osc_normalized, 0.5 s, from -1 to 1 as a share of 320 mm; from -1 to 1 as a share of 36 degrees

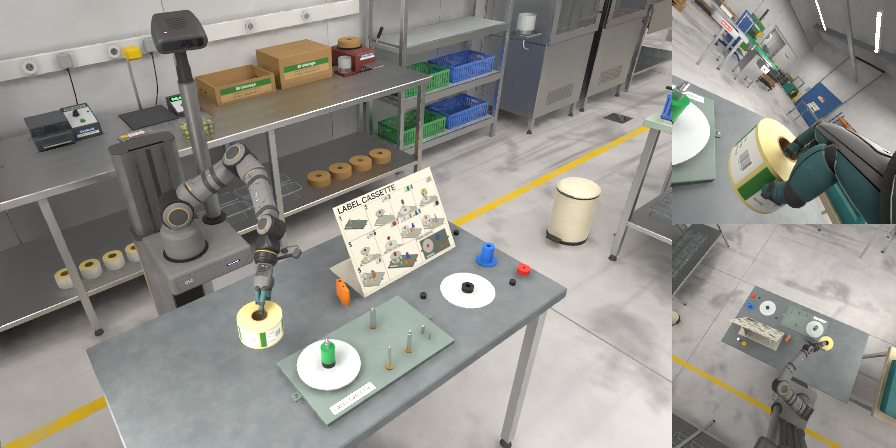R 553 42 165, 21 -23 -95, 66 -68 31, 21, tips 12 15 104, 12 60 105, 5 38 53. Base. Camera 1472 -340 1062, -69 47 -55, 58 81 -4

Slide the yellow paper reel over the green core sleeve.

[0.211, 0.177, 0.085, 0.013, 0.011, 0.544, 0.85, 0.000, 0.000, 0.000, 0.000, 0.000, 0.000, 0.000, 0.000, 0.000, 0.000, 0.000, 0.000]
